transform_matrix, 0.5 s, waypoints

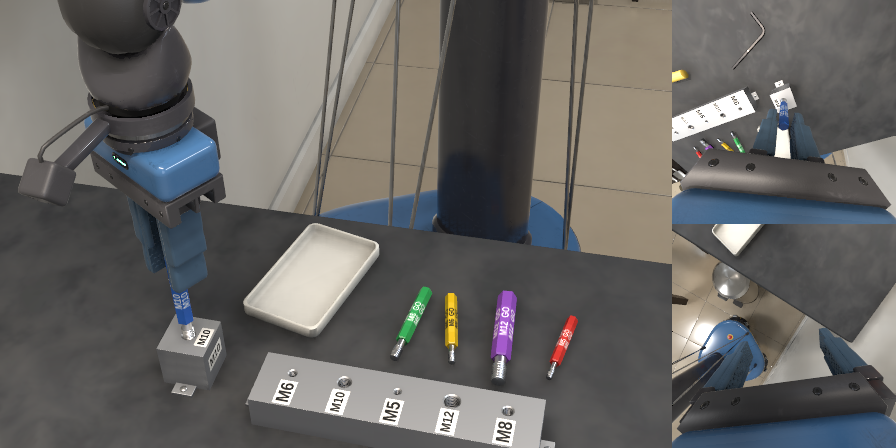R 518 93 1046, 14 22 -96, 96 -27 8, 94. L 675 376 969, 0 0 -100, 3 -100 0, 22. Camera 938 900 1470, -48 -60 -64, -75 66 -5
right matrix: 0.240 0.960 0.144 0.518 0.938 -0.267 0.222 0.093 0.252 0.081 -0.964 1.046; gripper: 0.094
left matrix: 1.000 0.026 0.001 0.675 0.026 -1.000 -0.002 0.376 0.001 0.002 -1.000 0.969; gripper: 0.022

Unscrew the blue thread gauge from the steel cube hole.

right matrix: 0.240 0.960 0.144 0.518 0.938 -0.267 0.222 0.093 0.252 0.082 -0.964 1.046
left matrix: 0.790 -0.613 -0.002 0.677 -0.613 -0.790 -0.002 0.377 0.000 0.003 -1.000 0.970
